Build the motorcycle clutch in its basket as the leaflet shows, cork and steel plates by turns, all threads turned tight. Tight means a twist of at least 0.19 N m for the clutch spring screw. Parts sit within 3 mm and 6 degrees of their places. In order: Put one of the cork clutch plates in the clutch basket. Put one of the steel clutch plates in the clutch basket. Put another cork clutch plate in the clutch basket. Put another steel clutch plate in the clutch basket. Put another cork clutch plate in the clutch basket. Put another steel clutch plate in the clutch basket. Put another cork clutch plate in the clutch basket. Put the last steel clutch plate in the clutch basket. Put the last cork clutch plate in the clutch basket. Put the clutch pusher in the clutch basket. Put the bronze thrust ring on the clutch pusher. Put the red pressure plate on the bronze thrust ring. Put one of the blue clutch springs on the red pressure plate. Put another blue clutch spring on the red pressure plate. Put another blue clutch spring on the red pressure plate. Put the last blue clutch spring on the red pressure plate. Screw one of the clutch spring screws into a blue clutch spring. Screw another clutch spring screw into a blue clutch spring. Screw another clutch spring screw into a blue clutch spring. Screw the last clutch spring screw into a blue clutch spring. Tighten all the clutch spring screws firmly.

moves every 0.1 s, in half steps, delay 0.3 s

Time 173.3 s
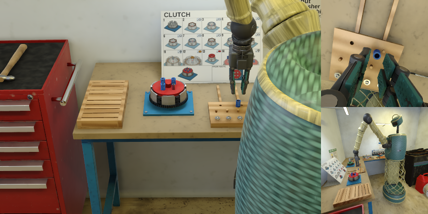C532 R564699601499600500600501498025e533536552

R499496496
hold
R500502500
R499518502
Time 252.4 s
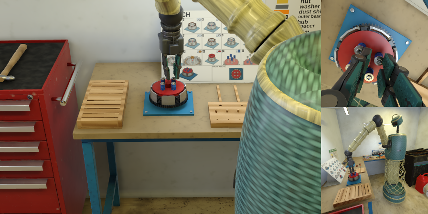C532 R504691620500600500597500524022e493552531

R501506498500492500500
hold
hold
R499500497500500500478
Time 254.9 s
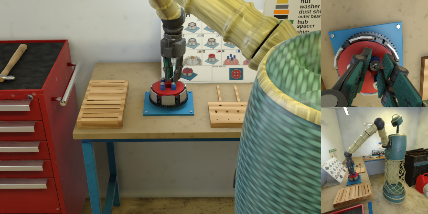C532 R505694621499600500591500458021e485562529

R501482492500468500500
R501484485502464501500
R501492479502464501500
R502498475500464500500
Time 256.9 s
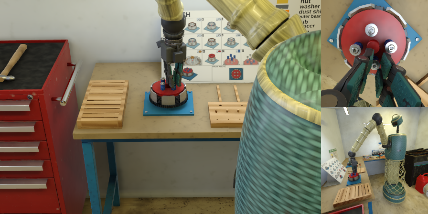C532 R505694611499600500592501540015e496547530

R500500500501560498500
R500500500501572498500
R500498500501576498500
R502498501500576500500e461534477
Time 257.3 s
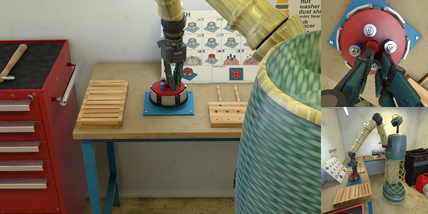C532 R505694611499600500595501531014e494548529

R502498501500570500500
R502498501501544498500
R500498500503516499500
hold
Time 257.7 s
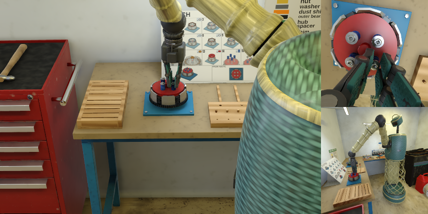C532 R505694611499600499597501477014e486555524

hold
R502498501500500500510
R502498501500500500507
hold
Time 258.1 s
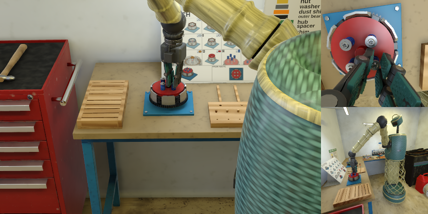C532 R505694611500600500591500459014e484557522

hold
R499496497500496500500
R499488497500486500500
R497482501500476500500
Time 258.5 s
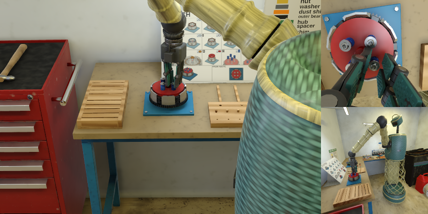C532 R505694611500600500591500459022e484557523

R496482505500468500500e512484502
R488486511500464500500e511490506
R480494516500464500500e511494512
R476498522500464500500e509500516
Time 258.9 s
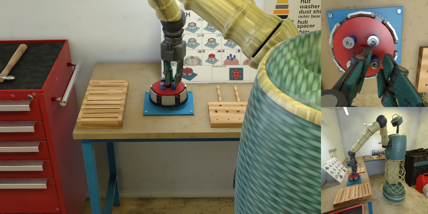C532 R505692611500600500595500468022e485555523

R477500524500462500500e509502518
R477498524502462501500e511502518
R475498523502462501500e511502516
R479504518500464500500e513502519
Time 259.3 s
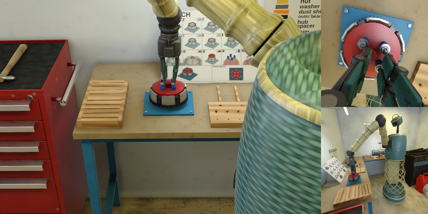C532 R501691615500600500600500495022e487554525

R485510512500466500500e512502521
R493514508499472502500e511502518
R497516501499480502500
R499512497502488501500
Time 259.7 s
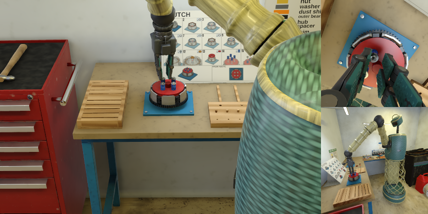C532 R496691620500600500597500524022e490554529

R499504497502494501500
hold
hold
R501498498500502500478
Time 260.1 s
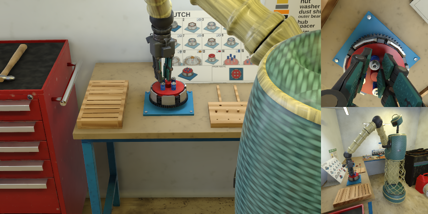C532 R495694621500600500592500540021e491555532

hold
hold
hold
R500498500500504500500
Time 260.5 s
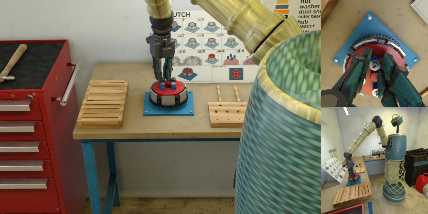C532 R495694621499600500592501540020e492555532

R500498500500530500500
R498498499500558500500
R498498499500572500500e464530475
R498498499500574500500
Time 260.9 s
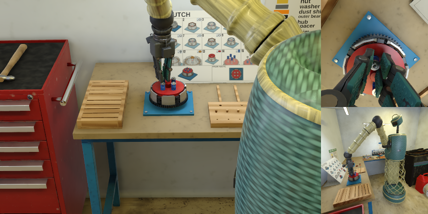C532 R495694621499600500592500539014e491555532

R498498499500576500500
R498498499500570500500e471530480
R498498499500544500500
hold
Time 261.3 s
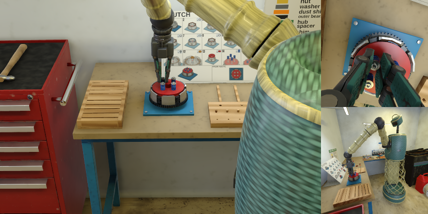C532 R495694621499600500600501491014e485561528

hold
R498498499500500500510
R498498499500500500507
hold
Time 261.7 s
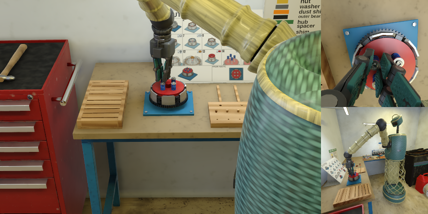C532 R495694621499600500591501459014e481565525

hold
R503496499500498500500
R501488498500490500500
R501482498500482500500
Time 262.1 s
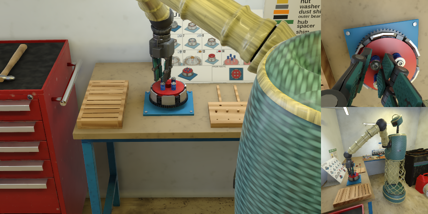C532 R495694621500600500591501458021e481565525

R501484492500474500500
R502490488500470500490
R500494487500466500500
R501496485500464500500e509482499
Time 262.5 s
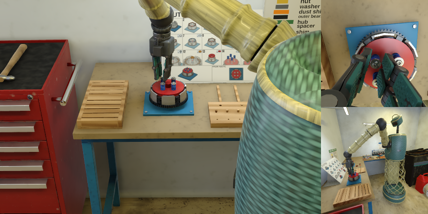C532 R495692621499600500594501465022e482563525

R501498485500464500500
R501498485500466500500
R501498485500466500500
R499498485500464500500
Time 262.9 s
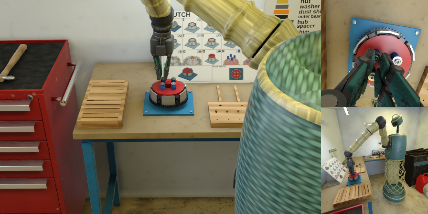C532 R495691619499600500599501490012e485558525

R501498484502464501500e511482497
R501498484500466500500e513482500
R499498485500466500500e516482503
R500498487500468500500
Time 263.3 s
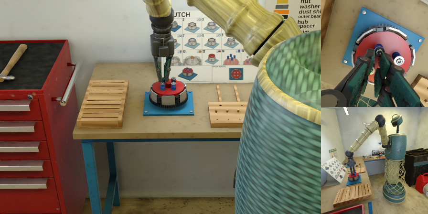C532 R495691616499600500599501517011e488553526

R502500488500472500500
R501500490500480500500
R501510492500488500500
R501518496500494500500
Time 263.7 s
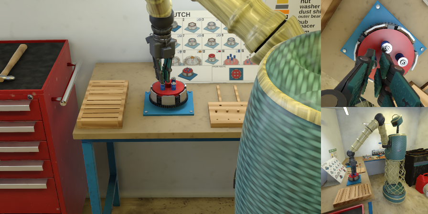C532 R495691612499600500591500542012e491549526

R500514500
hold
R500502500500500500495
hold
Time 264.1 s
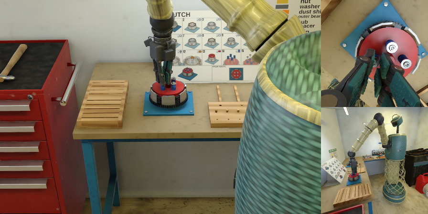C532 R496693611499600500586501552012e493548527

R501504498
hold
hold
R503502499501500498497
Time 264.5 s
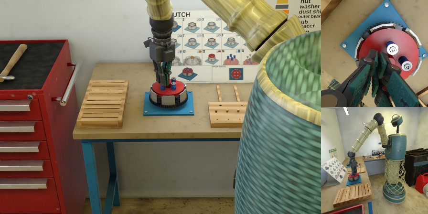C532 R495693611499600500585501552003e493548528

hold
R503502499500502500500
R503504499
R503518499
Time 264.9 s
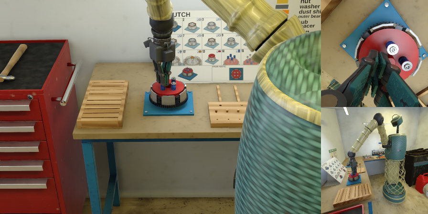C532 R495693611499600500585500552001e493548528

R503530499
R503534499
R503534499498506499500
R503534499496540499500e469536492
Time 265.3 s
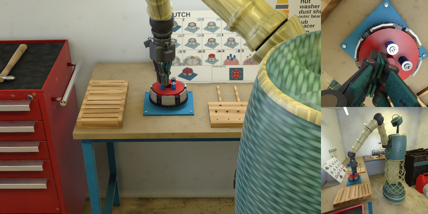C532 R495693611499600501586501552000e493549528

R503534499496578499500
R501532498499596497500
R502532501499600497500e449558477
R502532501498600499500e451560477
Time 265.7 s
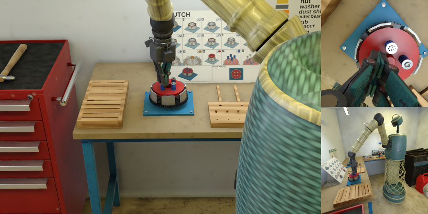C532 R495693611498600501591501541000e491550527

R500532500498594499500e458556482
R500532500498560499500e475540494
R499532502498524499500
hold
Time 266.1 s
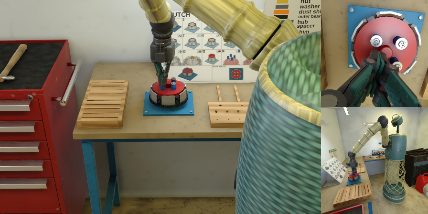C532 R495694611499600501596501472000e481559520

hold
R499516502500502500504
R500502500500502500516
R500498500
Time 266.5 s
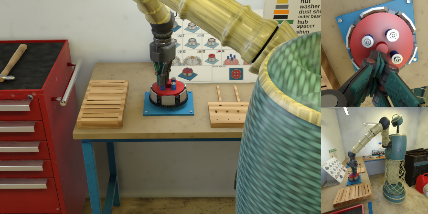C532 R495694611499600500585501448000e479562518

R497498503
R497496503
hold
hold
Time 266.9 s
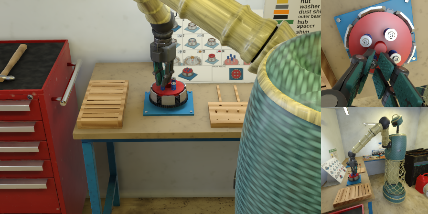C532 R496694611500600500585500447018e479561518

R497494503500500500500
R497490503500492500500
R496486505502482501500
R500484506502476501500e509484503
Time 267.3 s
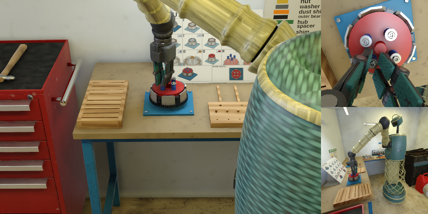C532 R496693611500600500585500447019e479561518

R508490507502470501500e513486511
R511496510501466503500e519486519
R511498510499466502490
R511500510500464500500
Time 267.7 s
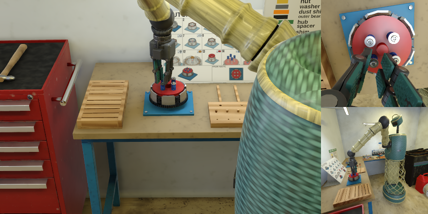C532 R496691612500600500592500461022e480559518

R513500511500464500500
R513498511500466500500
R513498511500466500500
R511500510502464501500
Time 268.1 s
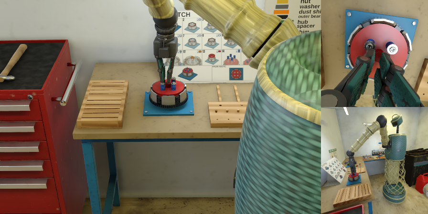C532 R499691614499600500599501487012e485556522

R511500510502464501500e519492519
R511498510500466500500e518494516
R511498510501466498500
R513498511500466500500
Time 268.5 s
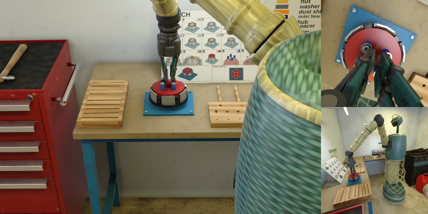C532 R501691617499600500599501514012e490552528

R513498511500468500500
R509498509500474500500
R506502506500478500500
R504510501502486501500
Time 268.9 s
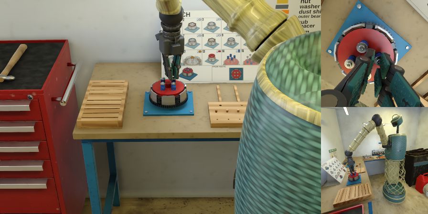C532 R504691620499600500592501539012e495550532

R503518499
R503514499500500500500
hold
hold
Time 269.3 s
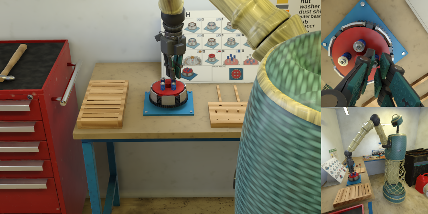C532 R505692621499600500586500552012e499549536

R500502500500500500494
R500504500
hold
hold
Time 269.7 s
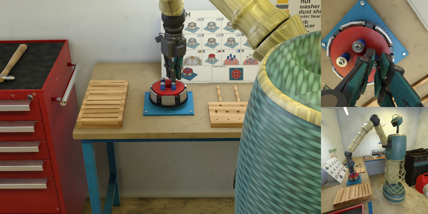C532 R505693621499600500586501552011e500549537

R503506499
R503518499e490516505
R502532501e489522509
R500534500e494522513
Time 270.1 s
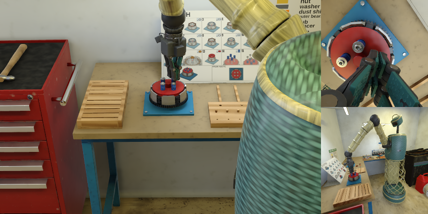C532 R505693621499600500585501552001e500549537

R502534501499508497500e493520508
R502534501498542499500e476530496
R502534501498578499500e458546488
R500534500498594499500e449554483
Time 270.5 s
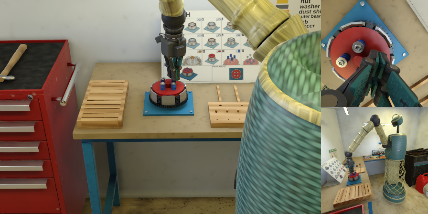C532 R505693621499600501586500551001e499551537

R500534500498598499500e448556480
R500534500498600499500e451558482
R499534502498594499500e457556484
R499534502498560499500e473540493
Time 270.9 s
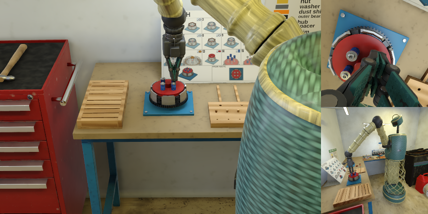C532 R506693621499600501600501499000e492556533

R499534502498524499500
hold
hold
R499516502499502497504
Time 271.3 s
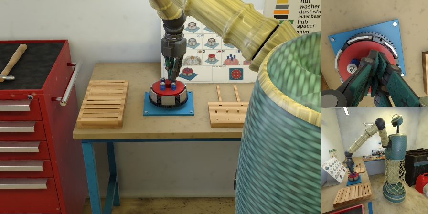C532 R506693621499600501586501449001e484563528

R499500502499502497516
R499498502
R500496500
hold
